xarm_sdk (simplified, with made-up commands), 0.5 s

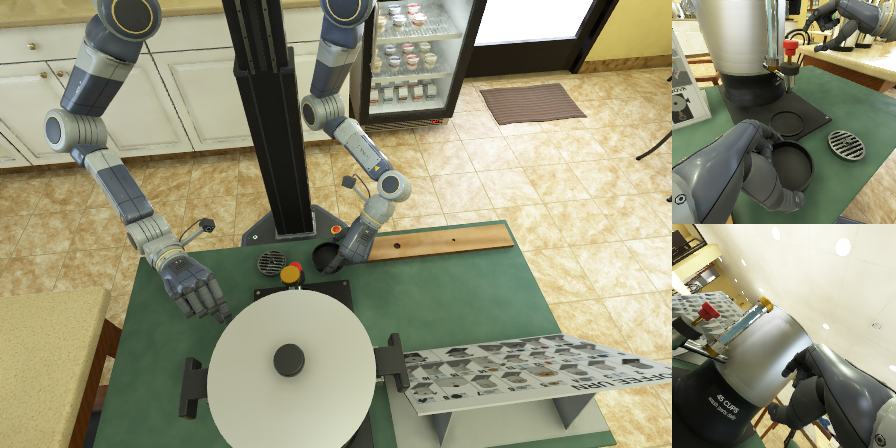R 569 -81 186, 68 41 -61, 40 49 77, 27, tips 15 18 124, 15 76 125, 6 43 74, -10 40 66, -22 39 60. L 377 129 49, -16 -58 -80, -96 27 0, 53, tips 15 -2 124, 15 -94 126, 6 -45 63, -10 -41 57, -22 -42 51. Base. Camera 830 113 807, -59 4 -81, 10 100 -2
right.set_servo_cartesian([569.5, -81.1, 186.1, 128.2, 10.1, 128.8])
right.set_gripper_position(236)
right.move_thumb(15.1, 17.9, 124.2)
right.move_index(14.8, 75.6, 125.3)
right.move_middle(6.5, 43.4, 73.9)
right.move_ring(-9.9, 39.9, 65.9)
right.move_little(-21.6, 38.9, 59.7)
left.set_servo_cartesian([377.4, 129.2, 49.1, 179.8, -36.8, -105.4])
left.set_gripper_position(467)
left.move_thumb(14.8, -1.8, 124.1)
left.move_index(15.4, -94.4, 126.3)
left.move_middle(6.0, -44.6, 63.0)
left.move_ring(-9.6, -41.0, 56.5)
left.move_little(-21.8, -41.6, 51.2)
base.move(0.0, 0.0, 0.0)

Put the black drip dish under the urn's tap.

right.set_servo_cartesian([569.4, -81.5, 186.2, 128.2, 10.1, 128.8])
right.set_gripper_position(235)
right.move_thumb(14.9, 17.4, 124.2)
right.move_index(14.6, 76.0, 125.2)
right.move_middle(6.5, 43.4, 73.2)
right.move_ring(-10.0, 39.9, 65.7)
right.move_little(-21.7, 39.7, 58.9)
left.set_servo_cartesian([426.0, 93.5, 70.2, 179.9, -36.9, -74.8])
left.set_gripper_position(334)
left.move_thumb(15.2, -11.2, 124.5)
left.move_index(15.2, -86.2, 127.5)
left.move_middle(6.0, -44.6, 62.9)
left.move_ring(-10.2, -42.3, 55.8)
left.move_little(-21.3, -41.1, 51.2)
